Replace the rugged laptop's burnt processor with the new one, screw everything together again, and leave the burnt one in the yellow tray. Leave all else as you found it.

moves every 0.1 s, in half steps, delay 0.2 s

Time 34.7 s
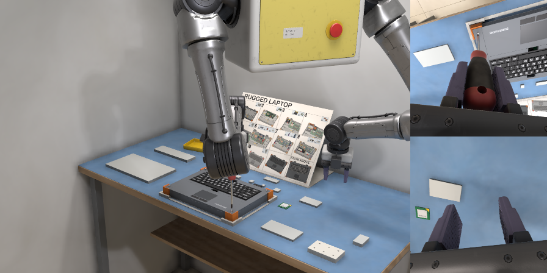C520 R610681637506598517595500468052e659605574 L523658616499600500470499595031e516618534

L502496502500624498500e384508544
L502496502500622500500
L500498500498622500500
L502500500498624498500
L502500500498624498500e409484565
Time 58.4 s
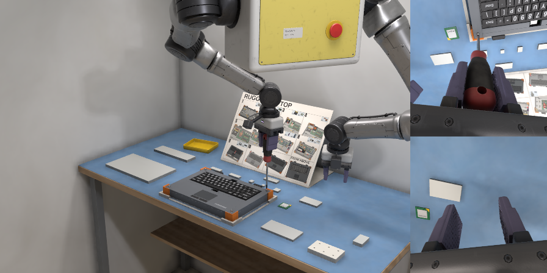C520 R610681637506598517595500468052e659605574 L555659652500600500452500588031e487567649

hold
hold
L500508500
L500514500500498500500
L500512500500490500500
L500506500500474500500
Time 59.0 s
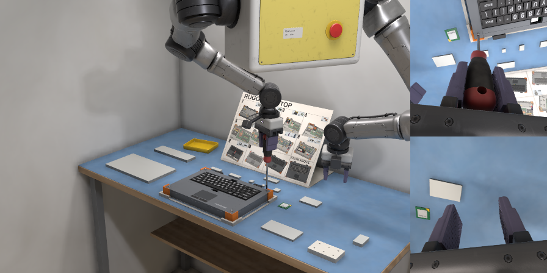C520 R610681637506598517595500468052e659605574 L555660652500600500454500589031e487568648

L500504500500438500500
L500504498502400500500e484532482
L500504498502380500500
L500504500502378500500
L500504500500378498500
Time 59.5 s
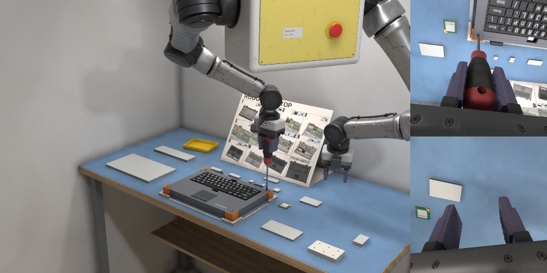C520 R610681637506598517595500468052e659605574 L555661652500600500421500561031e485573646

L500504500500378500500
L500504500500376500500
L500504500502376500500
L498504500502376500500
L498504502500376500500e495544460
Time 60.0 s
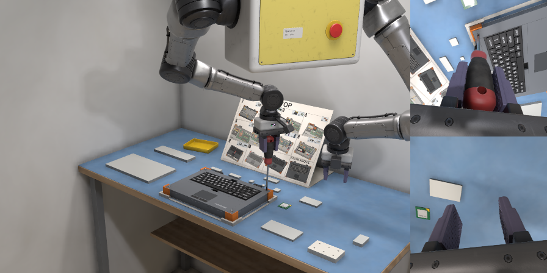C520 R610681637506598517595500468052e659605574 L556661652499600500411499455031e481585637

L498504502500378500500
L498504500500378500500
L498504500500376500500
L498504500500376500500
L498504500500378500500
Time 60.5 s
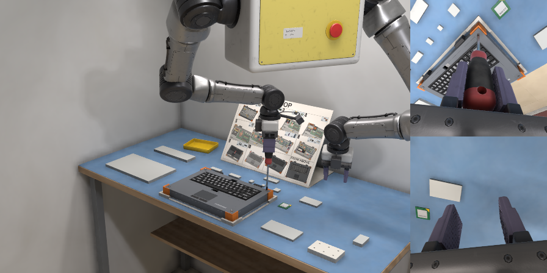C520 R610681637506598517595500468052e659605574 L556661652500600500501500400031e480597627

L498504500500376500500e516540450
L496504500500376500500
L498504500500376500500
L498504498500378500500
L498504498500378500500e534534446
